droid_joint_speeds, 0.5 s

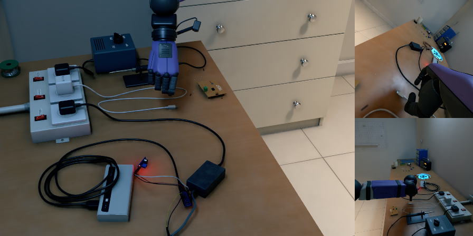R joints 51 33 55 -61 -52 -7, 493 -324 802, 2 -6 -100, 96 28 0, 7, tips 17 29 104, 18 66 105, 6 37 87, -9 31 78, -18 32 70. Torso joints 298. Base. Camera 1529 -53 1515, -78 -19 -60, -23 97 0

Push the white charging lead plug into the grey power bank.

[0.00, 0.00, 0.02, -0.02, -0.01, 0.03, 0.93, 0.000, 0.000, 0.000, 0.000, 0.000, 0.000, 0.000, 0.000, 0.000, 0.000, 0.000, 0.000, 0.000, 0.000, 0.000, -0.019, 0.000, 0.000, 0.000]
